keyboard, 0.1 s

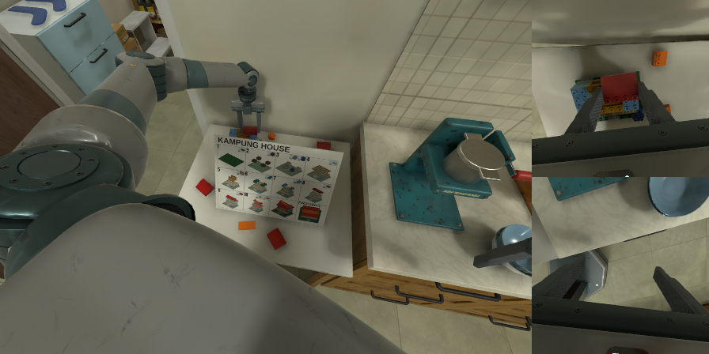R 515 489 51, 0 100 0, 83 0 -56, 128. L -70 711 690, 0 100 0, 100 0 -7, 63. Base. Head 34 58. Camera 800, 0 85 52, 100 0 0

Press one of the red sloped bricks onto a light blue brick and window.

L> s1 z10
